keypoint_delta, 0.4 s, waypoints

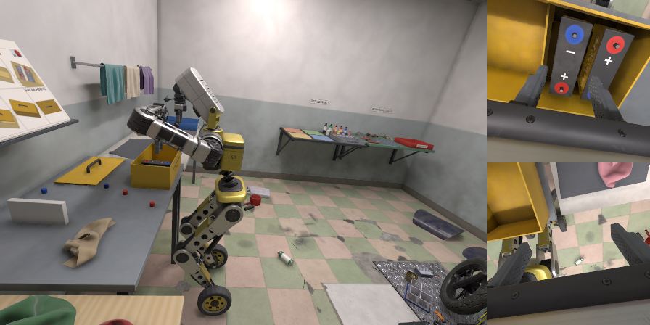R -380 319 1438, 0 100 0, -13 0 99, 110. L -399 407 1128, 0 100 0, 10 0 -100, 58. Base. Camera 1400, 5 35 94, 99 -13 0

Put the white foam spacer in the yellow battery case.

R500500500 L500491500501500500500500500 B501500500
